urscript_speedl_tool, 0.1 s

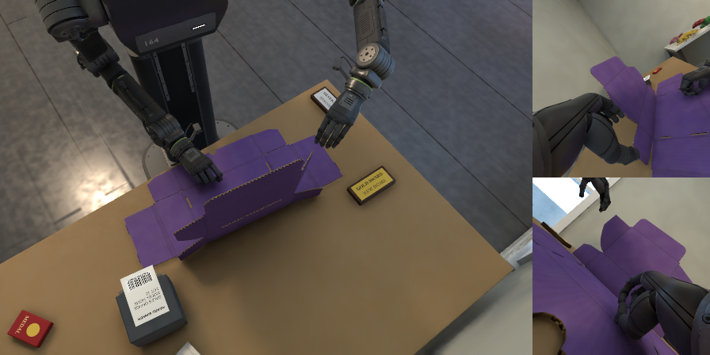R -123 1026 527, 47 73 -50, 50 -69 -53, 0, tips 14 37 87, 18 46 88, 5 37 57, -8 35 51, -18 34 46. L 149 862 577, -31 91 -29, 46 41 79, 52, tips 13 -7 104, 17 -72 106, 3 -72 105, -10 -71 102, -23 -74 92. Base. Camera 1038, 1 88 47, 100 -1 0

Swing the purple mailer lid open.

speedl(in_tool([0.000, 0.000, 0.000, 0.00, 0.00, 0.00]), a=5) # right
rq_move(253) # right
set_thumb([0.000, 0.000, 0.000]) # right
set_index([0.000, 0.000, 0.000]) # right
set_middle([0.000, 0.000, 0.000]) # right
set_ring([0.000, 0.000, 0.000]) # right
set_little([0.000, 0.000, 0.000]) # right
speedl(in_tool([-0.001, -0.082, -0.033, 0.24, -0.02, -0.49]), a=5) # left
rq_move(47) # left
set_thumb([0.000, 0.000, 0.000]) # left
set_index([0.000, 0.000, 0.000]) # left
set_middle([0.000, 0.000, 0.000]) # left
set_ring([0.000, 0.000, 0.000]) # left
set_little([0.000, -0.010, -0.003]) # left
set_base([0.000, 0.000, 0.00])
